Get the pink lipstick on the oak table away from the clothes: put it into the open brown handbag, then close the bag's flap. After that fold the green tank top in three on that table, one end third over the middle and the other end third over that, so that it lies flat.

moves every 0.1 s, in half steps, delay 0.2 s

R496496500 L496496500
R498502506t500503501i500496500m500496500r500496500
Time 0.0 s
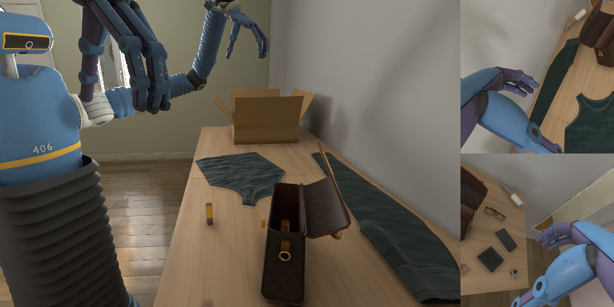C519 R463509329500600500585500448116t515473639i523611642m506611642r489611637e350524294 L512492497500600500415500552116t515527639i523389642m506389642r490388637e453516596

R499510516t500506502i500493500m500493500r500493500
R501512518t500509502i500490500m500490500r500490500
Rt500510501i500490500m500489500r500489500
Rt500509503i500489500m500489500r500489500
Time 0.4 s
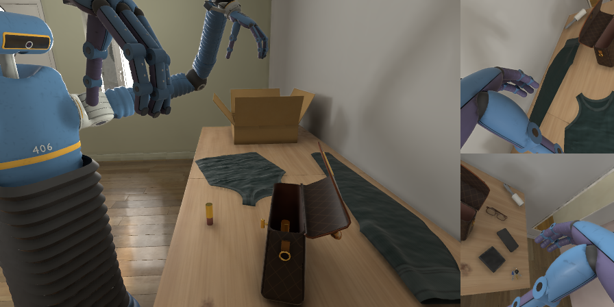C519 R464511332500600500585500448109t515479641i523604642m506604642r489605637e351524294 L512492497500600500415500552116t515527639i523389642m506389642r490388637e453516596

Rt500509501i500489500m500489500r500489500
Rt500512501i500489500m500489500r500490500
R496498500t500512500i500490500m500489500r500489500
R496498500t500505499i500490500m500489500r500489500
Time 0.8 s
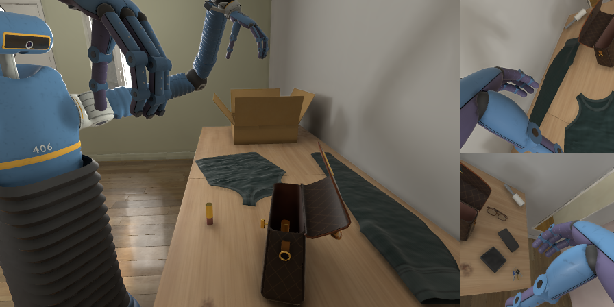C519 R464511332500600500585500448082t515492643i523589642m506590642r490590637e351524294 L512492497500600500415500552116t515527639i523389642m506389642r490388637e453516596

R494496500t500503500i500495500m500494500r500494500
Rt500504498i500495500m500495500r500495500
Rt500507499i500496500m500496500r500496500
Rt500506500i500496500
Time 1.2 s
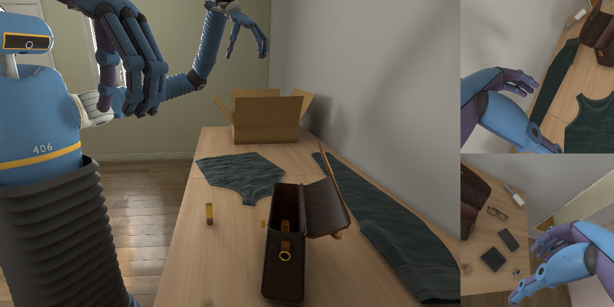C519 R464511332500600500585500448067t515498643i523581642m506580642r490581637e351524294 L512492497500600500415500552116t515527639i523389642m506389642r490388637e453516596

hold
Rt500505501
Rt500503501i500497500m500499500
R496498502t500501500i500499500m500501500
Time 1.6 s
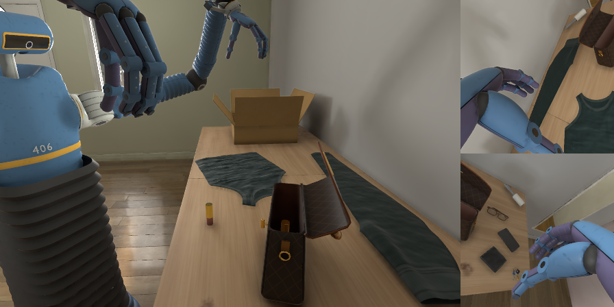C519 R464511332500600500585500448057t515505643i523577642m506576642r490577637e351524294 L512492497500600500415500552116t515527639i523389642m506389642r490388637e453516596

R498500506502498500500m500501500
R499504512506498500500i500501500m500501500
R503510516508496500500i500501500e506508502
R505514524512494501500e506506502
R505518530514494501500e506508502
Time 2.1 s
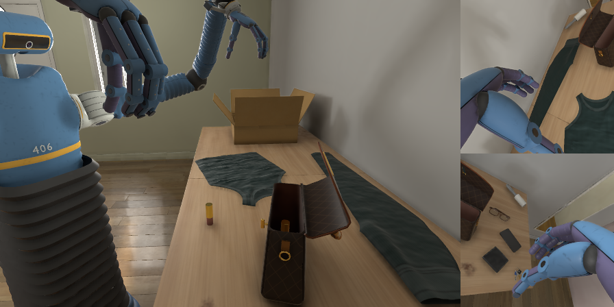C519 R464512333499600502586501448055t515506644i523576642m506577642r490577637e352525294 L512492497500600500415500552116t515527639i523389642m506389642r490388637e453516596

R506522538518494501500e510508504
R506524544520492503500e510508504
R506528552524492503500e510508504
R505530558528492505500e510512504
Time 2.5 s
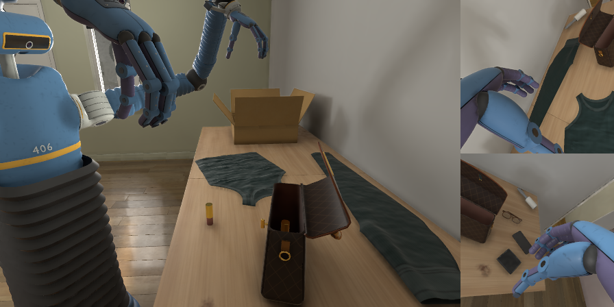C519 R466517342498599513588508453055t515506644i523576642m506577642r490577637e352526295 L512492497500600500415500552116t515527639i523389642m506389642r490388637e453516596

R505528564530492505500e510512504
R503528570534492506500e512518505
R501528574538494508500e512520505
R498524578540494510500e514516507
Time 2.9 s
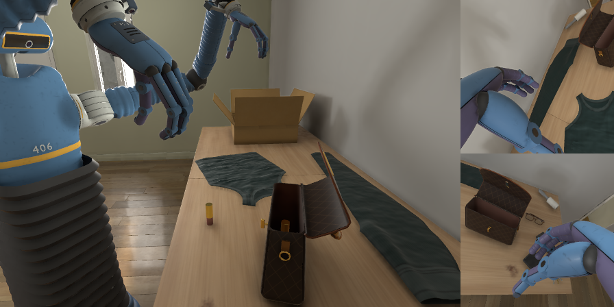C519 R468524356493594532590520461055t515506644i523576642m506577642r490577637e353528295 L512492497500600500415500552116t515527639i523389642m506389642r490388637e453516596

R496520584543496512500e514516507
R492518588547498514500e514518507
R492516588549498518500e514520507
R490508586551500520500e514520507
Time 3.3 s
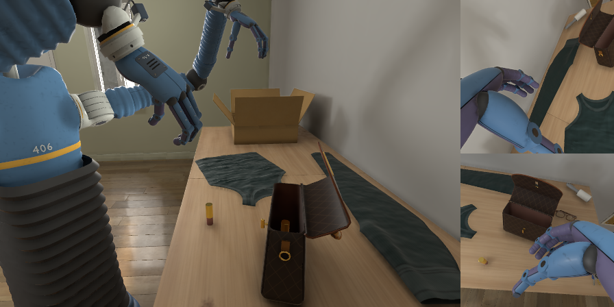C519 R467529374485580558589536473055t515506644i523576642m506577642r490577637e355531296 L512492497500600500415500552116t515527639i523389642m506389642r490388637e453516596

R490502584555502525500e514522507
R492494582557506529500e512522507
R494488578557508533500e516522509
R497484572558510535500e516524509
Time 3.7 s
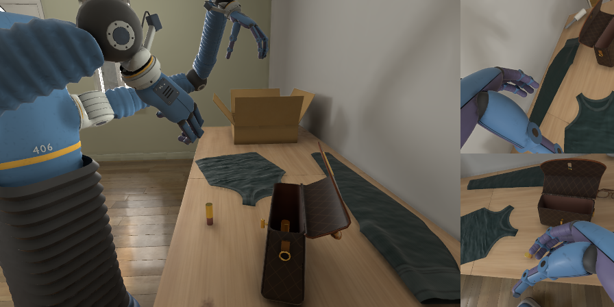C519 R466529394475549583582557491055t515506644i523576642m506577642r490577637e357534297 L512492497500600500415500552116t515527639i523389642m506389642r490388637e453516596

R503482562560512539500e516528509
R510474552560514545500e514526509
R516476545560516549500e514526509
R526480535560516553500e516528511
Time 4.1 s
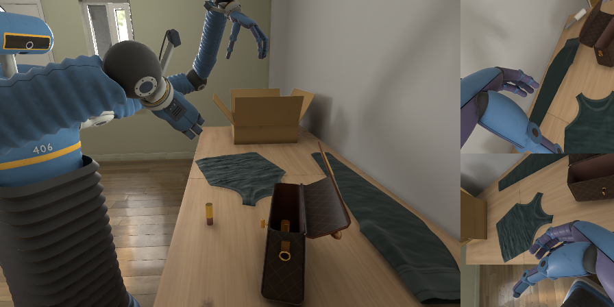C519 R466525408474510596567574510055t515506644i523576642m506577642r490577637e359538298 L512492497500600500415500552116t515527639i523389642m506389642r490388637e453516596

R537484524557518557500e516528511
R545490514557520561500e516526511
R552500506555520563500e512528509
R558508499553520564500e514530511
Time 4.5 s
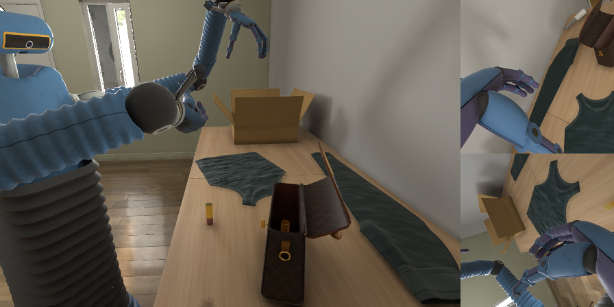C519 R473518416491461592539584539055t515506644i523576642m506577642r490577637e361542299 L512492497500600500415500552116t515527639i523389642m506389642r490388637e453516596

R560518495553520566500e514524511
R560524493551520568500e515520513
R560532493547518566500e519516515
R556534497543518564500e519512515
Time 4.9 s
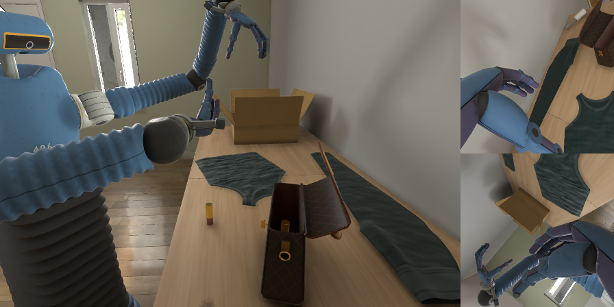C519 R488519415529433568509573568055t515506644i523576642m506577642r490577637e363547301 L512492497500600500415500552116t515527639i523389642m506389642r490388637e453516596

R550540502541516564500e519508515
R542540508537514562500e519504515
R535544514533514562500e523496517
R525550521529512561500e523494517
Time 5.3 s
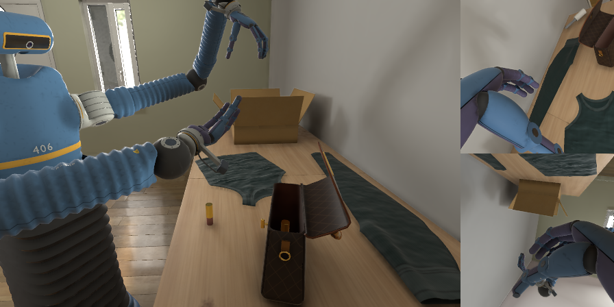C519 R505528413572441537488542590055t515506644i523576642m506577642r490577637e367549303 L512492497500600500415500552116t515527639i523389642m506389642r490388637e453516596

R517556527525510561500e525494519
R509564528523510561500e521494517
R501570532519508561500
R492572534517506561500
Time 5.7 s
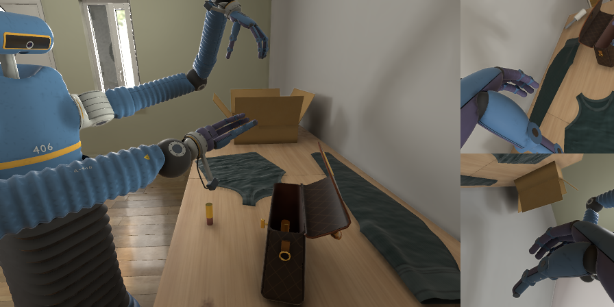C519 R511540416592468522484519597055t515506644i523576642m506577642r490577637e370548305 L512492497500600500415500552116t515527639i523389642m506389642r490388637e453516596

R487574531515506561500e521484517
R481572529513506563500e521478517
R475568523509506562500e521470517
R471562515507508564500e521462517
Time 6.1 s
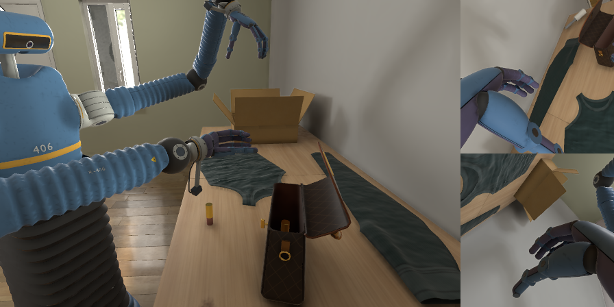C519 R511558422598509515485498599055t515506644i523576642m506577642r490577637e373548308 L512492497500600500415500552116t515527639i523389642m506389642r490388637e453516596

R470554507505510564500
R468544499503510564500
R466534492499510560500
R467522486497512556500
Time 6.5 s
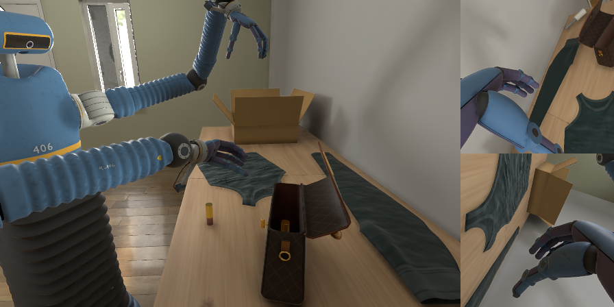C519 R505576425582556511497486599055t515506644i523576642m506577642r490577637e377539311 L512492497500600500415500552116t515527639i523389642m506389642r490388637e453516596

R467512484498512552500e517472517
R467506484498510546500e515470517
R467500486498510542500
R467492486496508538500
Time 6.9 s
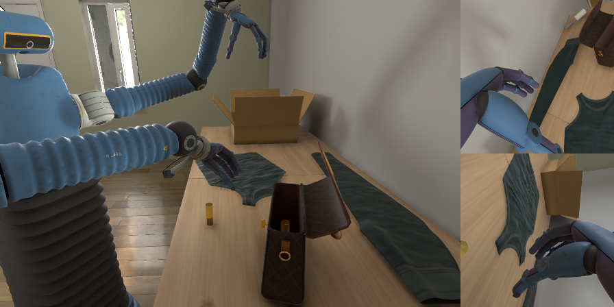C519 R497583422554584505510488599055t515506644i523576642m506577642r490577637e379532313 L512492497500600500415500552116t515527639i523389642m506389642r490388637e453516596

R467492486496508536500
R470490489499508532500
R472486491499506528500e509480512
R474488493497504524500
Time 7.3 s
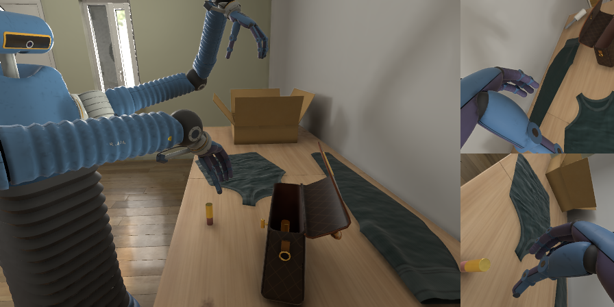C519 R490584420533595501517493598055t515506644i523576642m506577642r490577637e380528315 L512492497500600500415500552116t515527639i523389642m506389642r490388637e453516596

R478486493497504520500
R480488495499502516500
R484488495499502512500
R488492497500502508500
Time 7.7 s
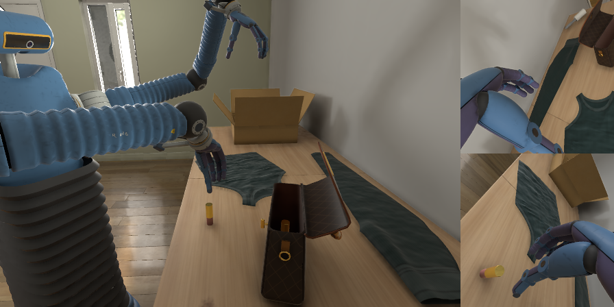C519 R484582418515599499522498598055t515506644i523576642m506577642r490577637e380524316 L512492497500600500415500552116t515527639i523389642m506389642r490388637e453516596

R492494500
hold
R498496500500500500500
R498496498
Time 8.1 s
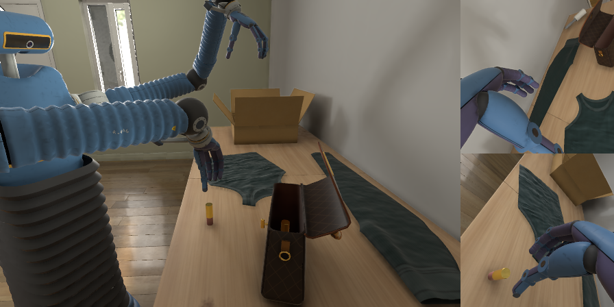C519 R481581418509600498523500597055t515506644i523576642m506577642r490577637e380523316 L512492497500600500415500552116t515527639i523389642m506389642r490388637e453516596

hold
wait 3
R498494500
hold
hold
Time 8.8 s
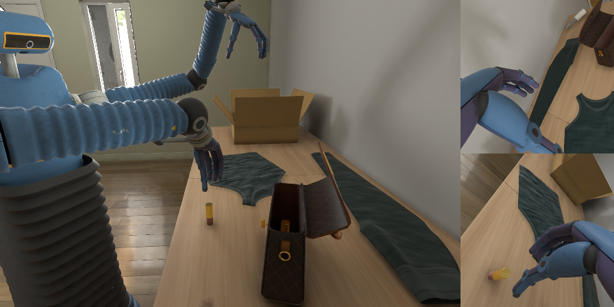C519 R481581417509600498523500597055t515506644i523576642m506577642r490577637e380523316 L512492497500600500415500552116t515527639i523389642m506389642r490388637e453516596

hold
R496502498t500501500i500499500m500499500
R496510498t500502500i500498500m500498500r500498500
R496522500m500499500
R496532500t500509501i500495499m500497499r500495500e508520504
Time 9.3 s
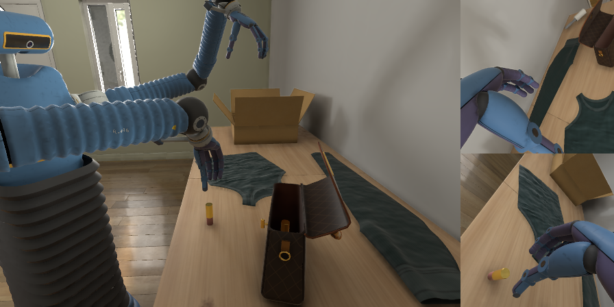C519 R481581417509600498523500597055t515506644i523576642m506577642r490577637e380523316 L512492497500600500415500552116t515527639i523389642m506389642r490388637e453516596

R494544500t499502500i500497500m500497500r500498500e508522504
R494550498t499504500i500495500m500495500r500495500e506528502
R496546498t500502500m500496501r500496500e506530502
R496540500t500504500i500495500m500495500r500495500e508528504
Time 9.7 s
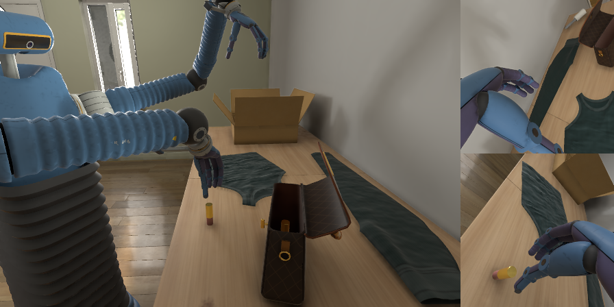C519 R481588417509600498523500597045t515513644i523572642m506574642r490573637e381526316 L512492497500600500415500552116t515527639i523389642m506389642r490388637e453516596

R496532500t500501500i500499500m500499500r500496500
R498524500t500508501i500496499m500498499
R498516500t500501500i500499500m500499500r500499500
R496508500t500502500m500499500r500499500
